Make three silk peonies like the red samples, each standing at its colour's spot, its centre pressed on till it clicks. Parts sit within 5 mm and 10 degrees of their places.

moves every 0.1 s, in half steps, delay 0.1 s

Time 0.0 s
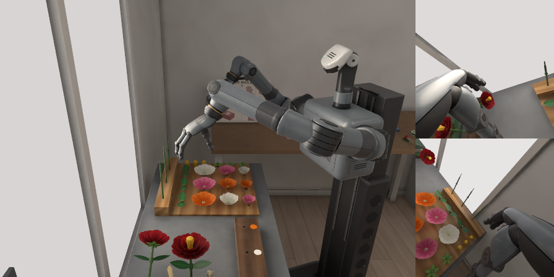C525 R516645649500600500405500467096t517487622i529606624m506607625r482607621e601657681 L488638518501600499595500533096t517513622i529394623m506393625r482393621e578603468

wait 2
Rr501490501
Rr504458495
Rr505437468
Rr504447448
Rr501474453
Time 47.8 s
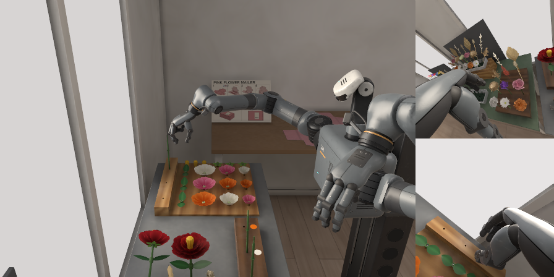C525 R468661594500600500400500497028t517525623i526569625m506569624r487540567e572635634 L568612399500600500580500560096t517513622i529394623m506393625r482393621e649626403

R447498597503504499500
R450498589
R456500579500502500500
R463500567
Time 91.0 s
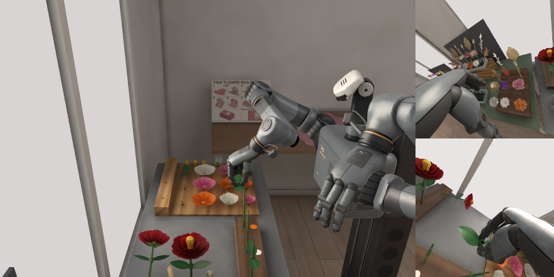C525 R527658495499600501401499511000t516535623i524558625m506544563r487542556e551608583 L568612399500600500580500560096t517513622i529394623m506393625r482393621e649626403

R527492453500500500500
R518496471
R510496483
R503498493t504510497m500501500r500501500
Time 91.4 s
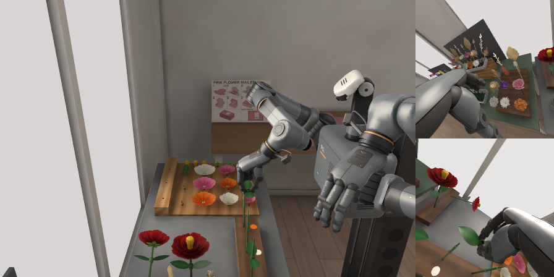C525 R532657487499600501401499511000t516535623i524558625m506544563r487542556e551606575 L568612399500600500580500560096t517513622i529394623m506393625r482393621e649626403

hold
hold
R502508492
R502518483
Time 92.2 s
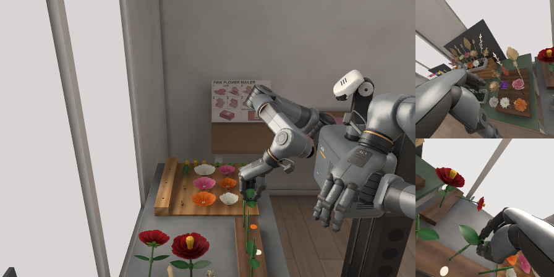C525 R533662481499600501401499511000t517535624i524558625m506545563r486543556e550608569 L568612399500600500580500560096t517513622i529394623m506393625r482393621e649626403

R498516495
R496510500
R496508505
R496508505
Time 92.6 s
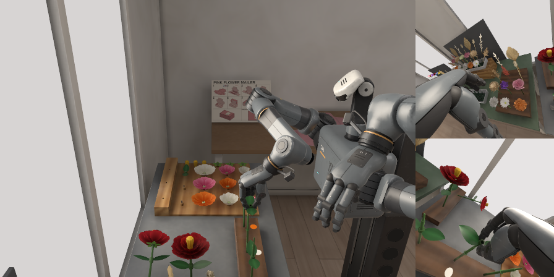C525 R533666478499600501401499511000t517535624i524558625m506545563r486543556e549610566 L568612399500600500580500560096t517513622i529394623m506393625r482393621e649626403

R496508505
R496508505
R496508505
R496508503
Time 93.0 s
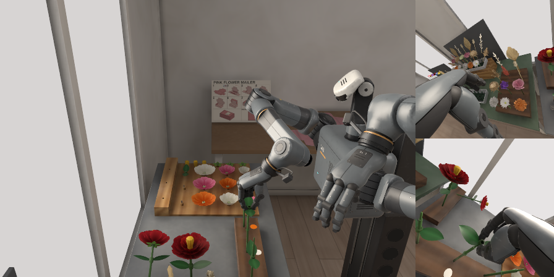C525 R532668479499600501401499511000t517535624i524558625m506545563r486543556e549611567 L568612399500600500580500560096t517513622i529394623m506393625r482393621e649626403

R499508502
R501510503
R501508503
R502506501
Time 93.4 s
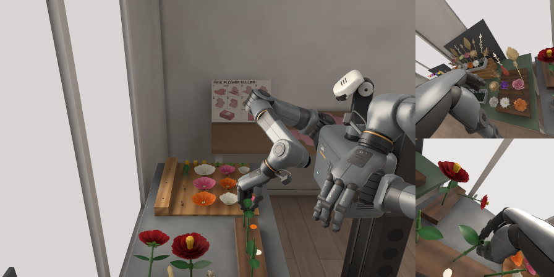C525 R531670480499600501401499511000t517535624i524558625m506545563r486543556e548612568 L568612399500600500580500560096t517513622i529394623m506393625r482393621e649626403

R502504501
hold
hold
hold
R503506504
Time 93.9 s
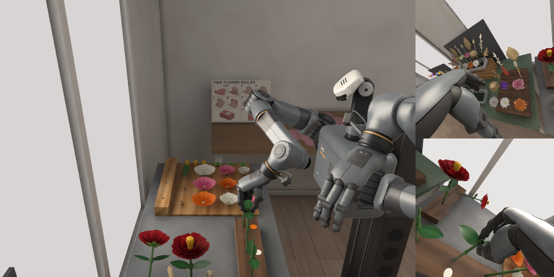C525 R532671480499600501401499511000t517535624i524558625m506545563r486543556e548612568 L568612399500600500580500560096t517513622i529394623m506393625r482393621e649626403

R505514504e502498501
R505518504
R503516504
R502514501
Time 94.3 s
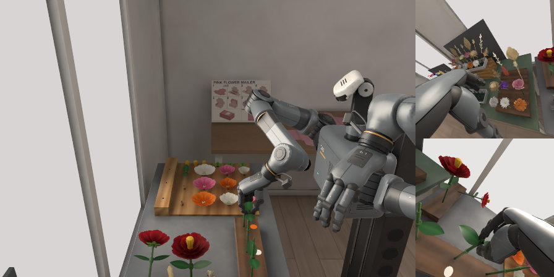C525 R532674481499600501401499511000t517535624i524558625m506545563r486543556e548612568 L568612399500600500580500560096t517513622i529394623m506393625r482393621e649626403

R500512500
hold
hold
hold
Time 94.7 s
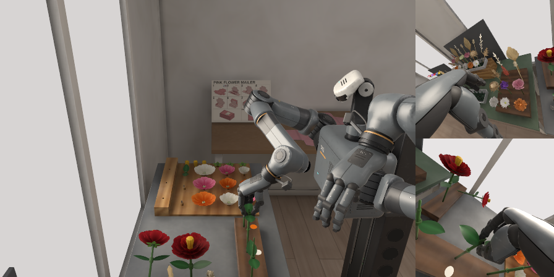C525 R532675481499600501401499511000t517534624i524558625m506545563r486543556e548613568 L568612399500600500580500560096t517513622i529394623m506393625r482393621e649626403

R500498500
R502490501
R510490503t502510497
R518494504
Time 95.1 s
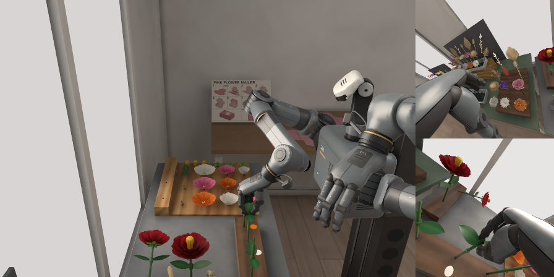C525 R533674481499600501401499511000t517534624i524558625m506545563r486543556e548613568 L568612399500600500580500560096t517513622i529394623m506393625r482393621e649626403

R516504503
R506510501
R500510500
R494506499
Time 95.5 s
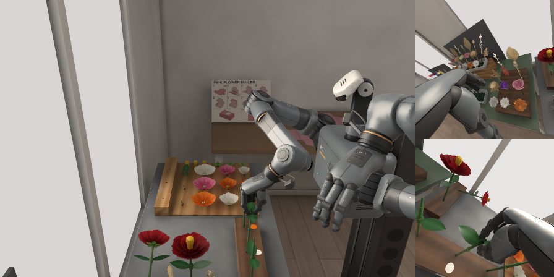C525 R534675481499600501401499511000t517535623i525558625m506545563r486543556e548613568 L568612399500600500580500560096t517513622i529394623m506393625r482393621e649626403

R488502497
R482502496
R479502497
R484502497
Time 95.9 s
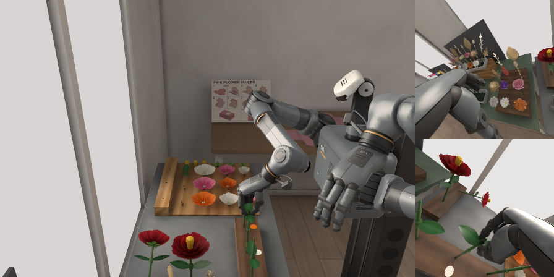C525 R532675481499600501401499511000t517535623i524558625m506545563r486543556e548613568 L568612399500600500580500560096t517513622i529394623m506393625r482393621e649626403

R494504499
R502502501
R507502503
R510502503
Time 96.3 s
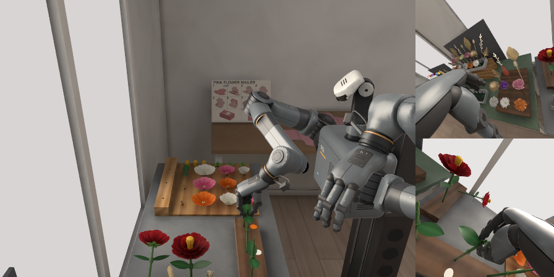C525 R531675481499600501401499511001t517534624i524557625m506545563r486543556e548614568 L568612399500600500580500560096t517513622i529394623m506393625r482393621e649626403

R508502502
hold
hold
hold
